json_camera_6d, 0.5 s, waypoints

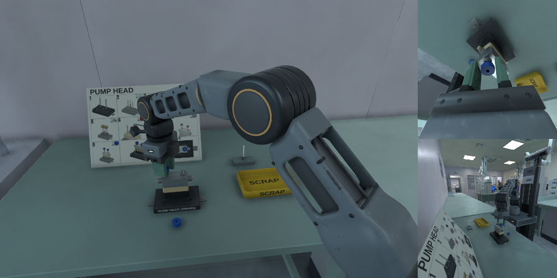R -129 84 694, 2 87 49, 37 -46 80, 30. Base. Camera 544, -2 -87 -49
{"arm": {"position": [-0.129, 0.084, 0.694], "rotation": [-0.927, -0.170, 0.335, 0.375, -0.463, 0.803], "gripper": 0.030}, "base": [0.000, 0.000, 0.000]}

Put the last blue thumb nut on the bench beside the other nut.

{"arm": {"position": [-0.129, 0.084, 0.694], "rotation": [-0.929, -0.168, 0.331, 0.371, -0.464, 0.805], "gripper": 0.000}, "base": [0.001, 0.000, 0.000]}
